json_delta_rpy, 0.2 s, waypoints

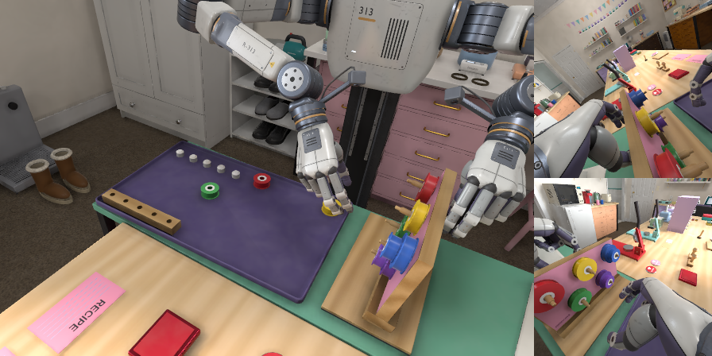R 558 59 126, -16 52 -84, 98 20 -6, 62, tips 15 9 125, 24 85 126, 6 86 126, -10 40 66, -21 39 60. L 587 237 162, 28 -16 -95, -96 4 -29, 46, tips 15 -16 124, 23 -77 125, 7 -77 125, -10 -40 66, -21 -39 59. Base. Camera 1086 122 535, -73 -31 -60, -43 90 6

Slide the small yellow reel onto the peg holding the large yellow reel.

{"right": {"position": {"x": -19.2, "y": -8.1, "z": -6.3}, "rotation": {"roll": -7.5, "pitch": -3.3, "yaw": 5.5}, "thumb": {"thumb_x": 0.0, "thumb_y": 0.1, "thumb_z": 0.0}, "index": {"index_x": 0.0, "index_y": 0.6, "index_z": -0.1}, "middle": {"middle_x": 0.0, "middle_y": 0.5, "middle_z": -0.1}, "ring": {"ring_x": -0.1, "ring_y": 0.1, "ring_z": -0.2}, "little": {"little_x": 0.3, "little_y": 0.0, "little_z": 0.0}}, "left": {"position": {"x": -0.2, "y": -0.4, "z": 0.0}, "thumb": {"thumb_x": 0.2, "thumb_y": 0.6, "thumb_z": 0.4}, "index": {"index_x": -0.2, "index_y": 0.0, "index_z": 0.0}, "middle": {"middle_x": 0.0, "middle_y": 0.1, "middle_z": 0.0}, "ring": {"ring_x": -0.1, "ring_y": 0.5, "ring_z": 0.3}, "little": {"little_x": 0.3, "little_y": -0.2, "little_z": -0.7}}, "base": {"forward": 0.0, "left": 0.2, "turn_left": 0.0}}
